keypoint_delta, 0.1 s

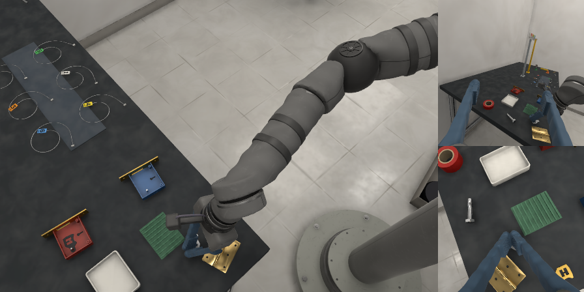R -59 776 170, -39 91 -17, -41 0 91, 0. L 70 525 -46, -93 7 36, 36 1 93, 124. Camera 799, 0 87 49, 100 0 0

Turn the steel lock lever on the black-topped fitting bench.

R500504500500500500500500500
